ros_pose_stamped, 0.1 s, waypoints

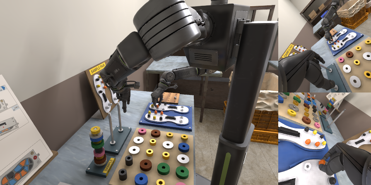R 362 -31 50, 0 0 -100, 26 96 0, 3, tips 13 29 103, 13 52 105, 5 38 53, -8 36 47, -18 35 43. L 263 342 238, 0 0 -100, -54 84 0, 38, tips 13 -5 104, 12 -73 105, 5 -36 63, -9 -33 55, -18 -33 50. Base. Camera -195 779 572, 61 -69 -40, -76 -65 -3
right_pose: {position: {x: 0.3623, y: -0.0313, z: 0.0496}, orientation: {x: 0.133, y: 0.991, z: 0.001, w: 0.002}}
right_gripper: {position: 0.0035}
right_thumb: {thumb_x: 0.0127, thumb_y: 0.0285, thumb_z: 0.1035}
right_index: {index_x: 0.0130, index_y: 0.0515, index_z: 0.1046}
right_middle: {middle_x: 0.0053, middle_y: 0.0377, middle_z: 0.0529}
right_ring: {ring_x: -0.0083, ring_y: 0.0359, ring_z: 0.0473}
right_little: {little_x: -0.0179, little_y: 0.0348, little_z: 0.0434}
left_pose: {position: {x: 0.2635, y: 0.3417, z: 0.2376}, orientation: {x: 0.280, y: -0.960, z: 0.001, w: 0.001}}
left_gripper: {position: 0.0377}
left_thumb: {thumb_x: 0.0126, thumb_y: -0.0046, thumb_z: 0.1043}
left_index: {index_x: 0.0124, index_y: -0.0735, index_z: 0.1052}
left_middle: {middle_x: 0.0055, middle_y: -0.0362, middle_z: 0.0626}
left_ring: {ring_x: -0.0088, ring_y: -0.0334, ring_z: 0.0552}
left_little: {little_x: -0.0183, little_y: -0.0326, little_z: 0.0499}
base: {forward: 0.0000, left: 0.0000, turn_left: 0.000}

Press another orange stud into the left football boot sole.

right_pose: {position: {x: 0.3623, y: -0.0308, z: 0.0431}, orientation: {x: 0.135, y: 0.991, z: -0.001, w: -0.001}}
right_gripper: {position: 0.0000}
right_thumb: {thumb_x: 0.0166, thumb_y: 0.0578, thumb_z: 0.0886}
right_index: {index_x: 0.0189, index_y: 0.0226, index_z: 0.0886}
right_middle: {middle_x: 0.0053, middle_y: 0.0378, middle_z: 0.0529}
right_ring: {ring_x: -0.0084, ring_y: 0.0355, ring_z: 0.0474}
right_little: {little_x: -0.0178, little_y: 0.0334, little_z: 0.0438}
left_pose: {position: {x: 0.2636, y: 0.3418, z: 0.2376}, orientation: {x: 0.278, y: -0.961, z: 0.004, w: 0.001}}
left_gripper: {position: 0.0381}
left_thumb: {thumb_x: 0.0122, thumb_y: -0.0039, thumb_z: 0.1043}
left_index: {index_x: 0.0122, index_y: -0.0742, index_z: 0.1053}
left_middle: {middle_x: 0.0055, middle_y: -0.0362, middle_z: 0.0627}
left_ring: {ring_x: -0.0088, ring_y: -0.0334, ring_z: 0.0553}
left_little: {little_x: -0.0177, little_y: -0.0327, little_z: 0.0490}
base: {forward: -0.0001, left: -0.0002, turn_left: -0.001}
